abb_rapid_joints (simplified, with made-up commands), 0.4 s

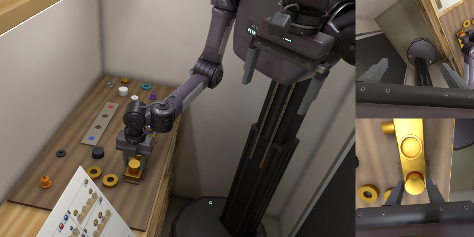R joints 9 -6 -24 78 60 -88 99, 457 -109 66, 0 -1 -100, -72 70 0, 45. L joints 166 47 -132 126 -83 48 164, 354 231 531, 0 0 -100, 19 -98 0, 110. Torso joints 935. Base. Camera 786 507 809, -49 -62 -61, -83 54 11
T_ROB_R: MoveAbsJ [9.0,-5.9,-24.2,78.2,60.1,-87.8,99.0], v10, fine, tool0;
T_ROB_R: g_MoveTo 45.1;
T_ROB_L: MoveAbsJ [166.1,47.4,-131.9,125.8,-82.8,48.4,164.0], v10, fine, tool0;
T_ROB_L: g_MoveTo 110.0;
Set_torso [934.9];
Set_base [0.0,0.0,0.0];

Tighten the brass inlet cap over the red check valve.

T_ROB_R: MoveAbsJ [5.7,-2.6,-22.7,83.2,35.8,-89.4,69.4], v50, fine, tool0;
T_ROB_L: MoveAbsJ [166.1,47.4,-132.0,125.8,-82.8,48.3,164.0], v10, fine, tool0;
